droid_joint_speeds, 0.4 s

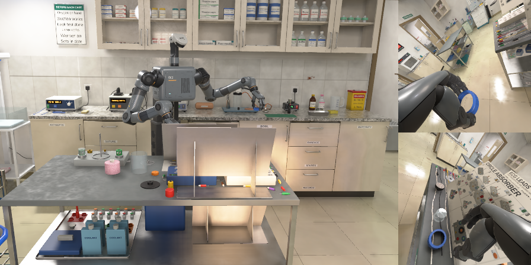R joints -7 26 -17 131 22 -77 5, 464 -185 128, 0 0 -100, 91 42 0, 53, tips 17 12 124, 27 81 125, 6 82 125, -13 40 66. L joints -39 37 56 126 69 -80 -11, 270 598 238, -1 0 -100, -99 -16 1, 50, tips 17 -13 123, 27 -80 125, 6 -79 124, -14 -43 56. Torso joints 767. Base. Camera 2237 -1050 656, -84 49 -24, 50 87 2

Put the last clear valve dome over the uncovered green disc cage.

[0.28, -0.27, -0.49, -0.52, -0.40, 0.23, 0.19, 0.45, 0.000, 0.000, 0.000, 0.000, 0.003, 0.000, 0.000, 0.000, 0.000, 0.000, 0.000, 0.000, 0.00, 0.00, 0.00, 0.00, 0.00, 0.00, 0.00, 0.64, 0.000, 0.000, 0.000, 0.000, 0.000, 0.000, 0.000, 0.000, 0.000, 0.000, 0.000, 0.000, 0.000, 0.000, 0.000, 0.000]
